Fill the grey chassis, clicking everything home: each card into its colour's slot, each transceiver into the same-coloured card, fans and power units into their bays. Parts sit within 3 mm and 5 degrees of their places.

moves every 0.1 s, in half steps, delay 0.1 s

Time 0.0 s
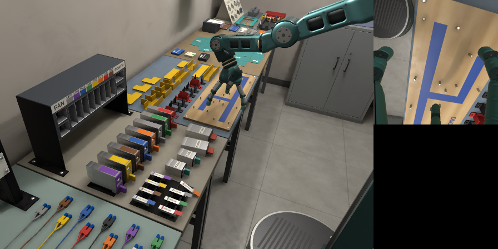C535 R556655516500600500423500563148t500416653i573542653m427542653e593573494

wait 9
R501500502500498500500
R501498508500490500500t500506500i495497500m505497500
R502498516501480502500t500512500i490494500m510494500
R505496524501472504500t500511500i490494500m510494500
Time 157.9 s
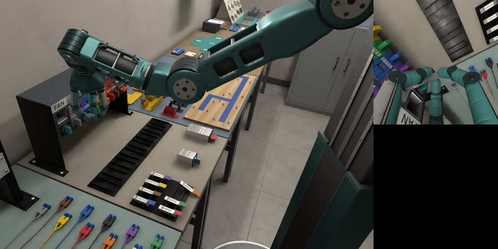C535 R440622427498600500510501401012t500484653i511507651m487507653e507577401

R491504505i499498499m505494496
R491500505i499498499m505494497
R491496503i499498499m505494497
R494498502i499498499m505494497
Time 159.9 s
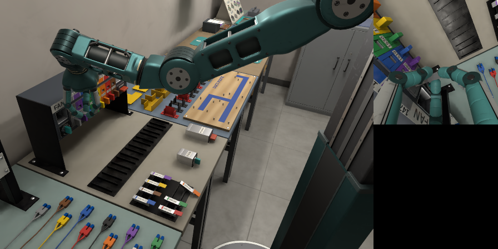C535 R434623430496600503510503401012t500485653i512507652m487507653e504572402

Ri499498499m505494497
R498502501i499498499m505494497
Ri499498499m505494497
Ri499497499m505494497
Ri499497499m505494497
Ri499497500m505494497
R498500501i499497500m505494497
Rt500503499i500499500m503497499
Rt500501500m501500500
Rt500499500i501500499m499500500
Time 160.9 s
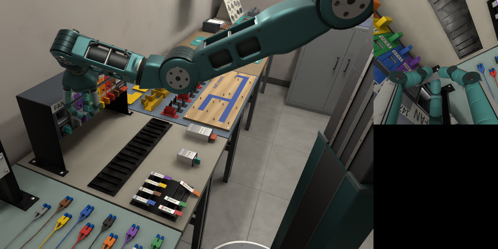C535 R434623430496600503510503401013t500485653i512507652m487508653e503571402

Rt500498499i501501499m499501499
Rt500498499i502501499m498501499
Rt500497500i503502500m497501500
hold
hold
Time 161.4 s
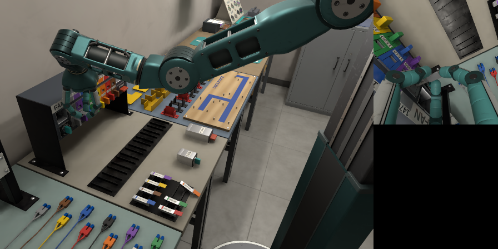C535 R434623430496600503510503401020t500481652i515509651m484509653e503571402

R506500498501502504500
R514502493506508511500i501500501
R525502487510516515500
R532502484514522520500
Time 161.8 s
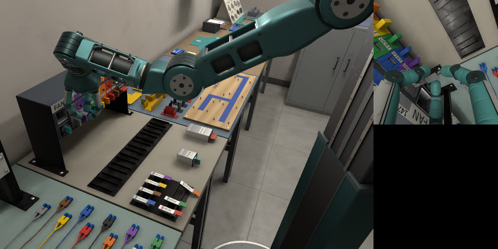C535 R436623429491599506506506400022t500481653i516509652m483510653e506575401

R535502485517524523500
R533506490518524525500
R525506499516524526500
R518508508515522524500
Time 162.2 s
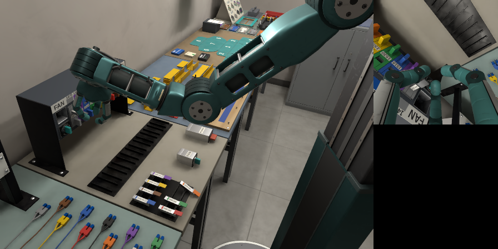C535 R442623427476595520486518402022t500481653i517510653m483510653e516587395

R510510511513520519500
R504508511509514514500
R493504509505508509500
R482502509504504505500
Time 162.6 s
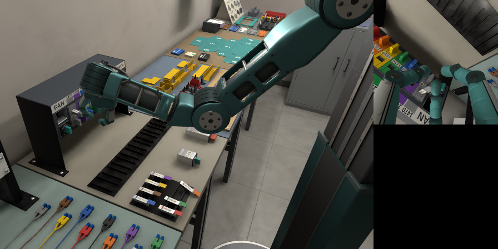C535 R444625429467589532472523407022t500481653i517510653m483510653e522592393

R472500510
R467500510500500500500m498501500
R466500511m496502501
R464502511m492505503
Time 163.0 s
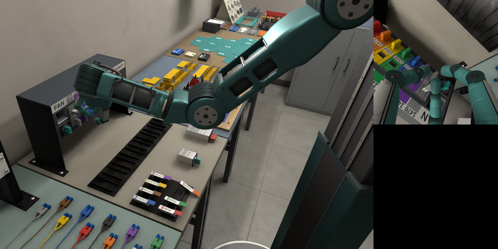C535 R439625431467588533471524407017t500481653i517510653m491505649e518589394

R463502509m489506505
R463502509m487507506
R469502507m486508506
Rm481511509
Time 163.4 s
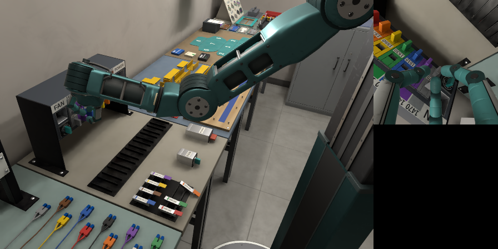C535 R434625432467588533471524407013t500481653i517510653m495503646e513584394

Rm477513510
Rm474515511
Rm471517511
R496502501m468518512
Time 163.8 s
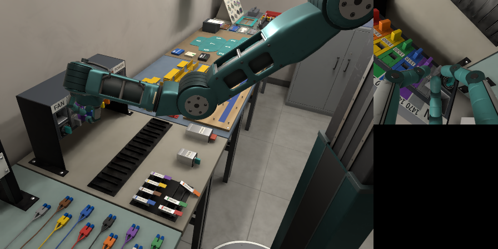C535 R434625432467588533471524407013t500481653i517510653m496503646e512583394

R521504492m466520512
R545506479m466519510
R572508463499498496500m472516506
R589514452497496492500m492505501
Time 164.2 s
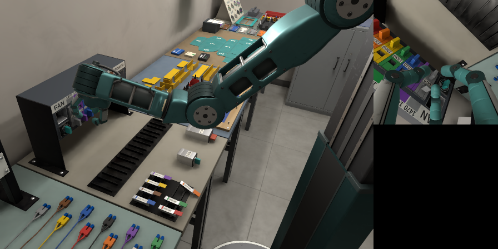C535 R440625429466588533471523407035t500481653i517510653m466519658e518589393

R594520448493494488500m515491496
R593530446489490483500m521488495
R587536446487488481500m517490495
R583542448486488480500
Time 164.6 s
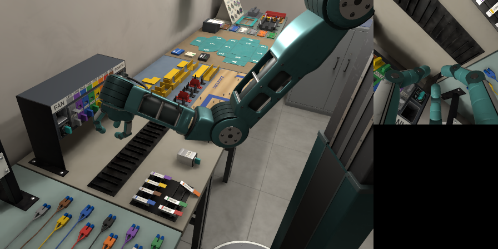C535 R460630417472592526478520405027t500480653i517510653m477513655e533599390

R580540447486488480500
R582540444485488478500
R582540444486486480500
R582540444484486480500
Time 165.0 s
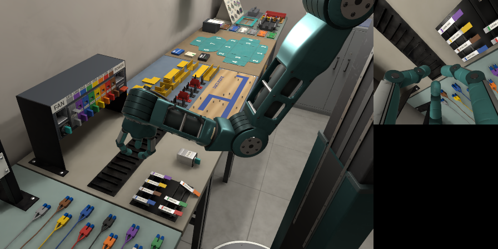C535 R477639406484598515489513401023t500480653i517510653m482510653e545605388

R582540446485484482500
R580540447486482484500
R579540447484480487500
R570534453485482488500
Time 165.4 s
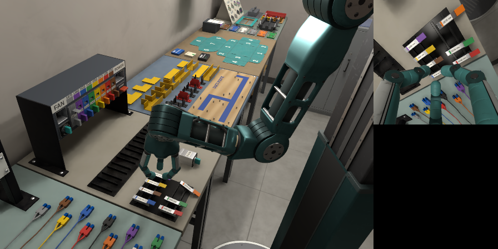C535 R495647394495600503503503400023t500480653i517510653m483510653e558609388

R556526462486486492500
R538518475492492495500
hold
hold
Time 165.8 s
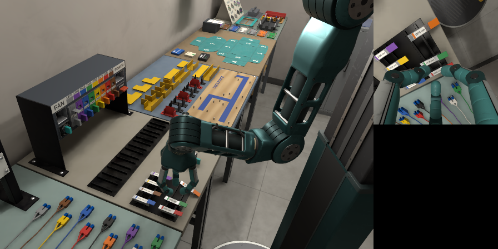C535 R505652386500600495511495401023t500480653i517510653m483510653e568610390

R498500501
hold
R514512497499500498500
R535536491500502494500
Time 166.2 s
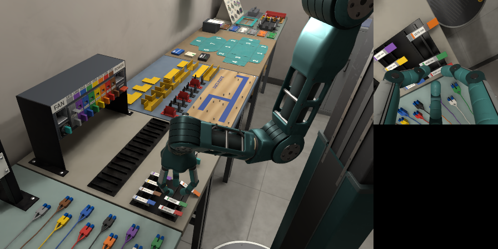C535 R505652386500600495511495401023t500480653i517510653m483510653e568610390

R540550492501504491500
R523548494504506492500
R506542498504504494500
R498536501
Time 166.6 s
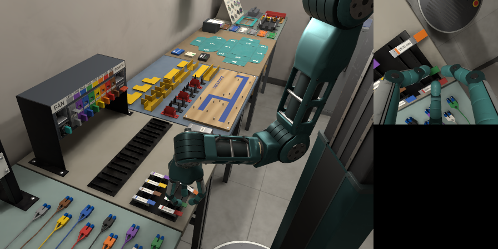C535 R512662385506600496508496400023t500480653i517510653m483510653e572610391

R498526501
R500512500
hold
hold
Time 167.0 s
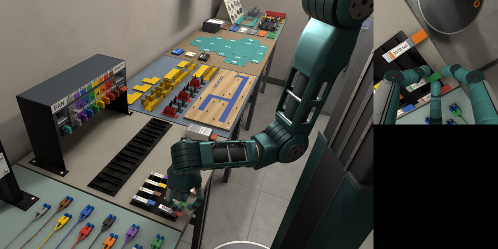C535 R511666385506600497508496400022t500480653i517510653m483510652e571610391

hold
Rt500503500i497498500m502499500
Rt500506500i495497500m504498500
hold
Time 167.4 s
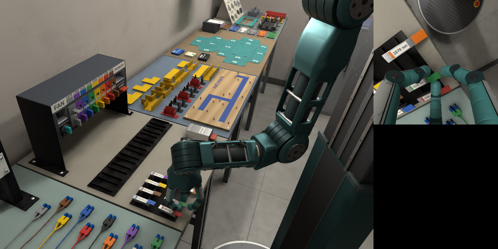C535 R511666385506600497508496400019t500482653i515509653m484509652e571610391

Rt500506500i495497500m504498500
Rt500503498i497498498m503498498
Rt500505497i494497496m506496496
R500496500t500504497
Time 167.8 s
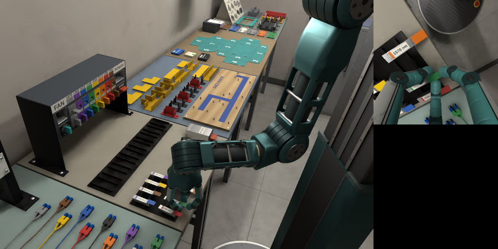C535 R511666385506600497508496400014t500485653i512507653m486508653e571610391

R500474500499498503500
R496446506497496503500i497498498m505497498
R480430522498496505500
R462426542500496506500
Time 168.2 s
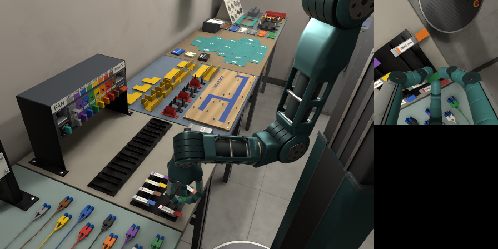C535 R511659386505600496510495401013t500485652i511507651m486508652e572610391

R445438559503500503500
R434452569504504499500
R430460575503502497500
R430460575504500499500
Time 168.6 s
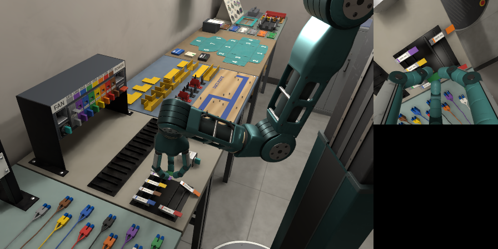C535 R499647398503600497509497400013t500486652i511507651m486508652e563610390

R430460577503500503500
R432460576
R432460574501498504500
R430460575504496505500
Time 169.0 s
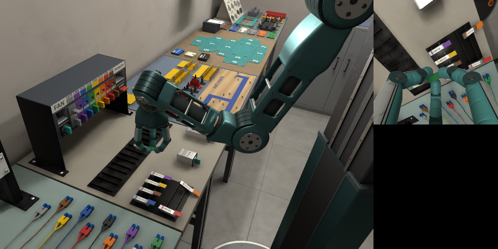C535 R485638415503600498509498400013t500486652i511507651m486508652e548606393

R430460575
R430460575501498504500i497499499m505496497
R432458574502498506500
R432460574
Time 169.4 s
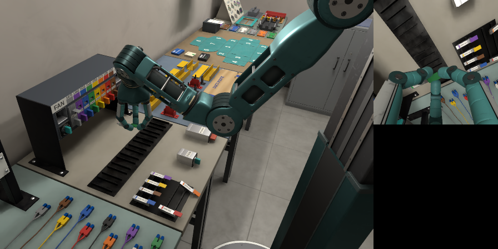C535 R470630431500600499512499401013t500485652i512507652m486508652e533599400

R428466569501498504500
R425472562
R432482547501500504500
R445492529t500505498i497499499m505496497
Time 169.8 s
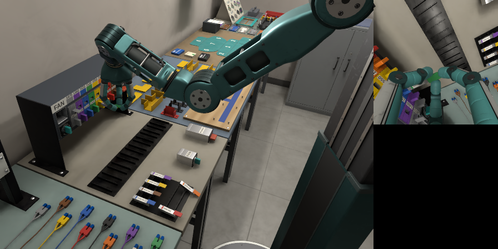C535 R455623445499600500513500401013t500485652i512507652m486508652e519588409

R469498514m505496497
Rm505496497
Rm505496497
Rm505496497
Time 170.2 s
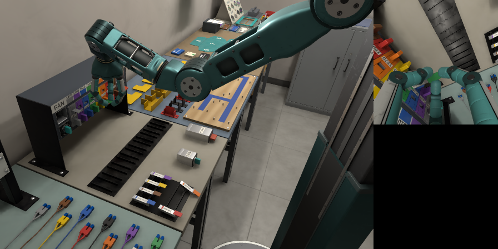C535 R449623448498600500513500401013t500486652i512507652m486508652e513582411

Ri497499499m505496498
Rm505496498
R496502501501500497500m505495497
R493504505500498496500m505495497
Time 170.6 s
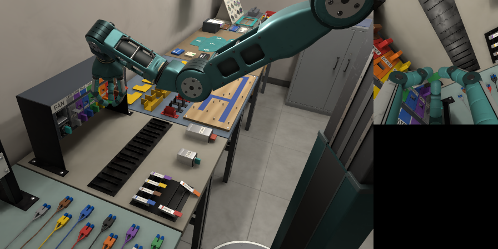C535 R449623448498600500513501401013t500486652i512507652m486508652e514582411

R491502505500496496500m505495497
R491502505m505495497
R491498503m505495497
R492498503m505495497
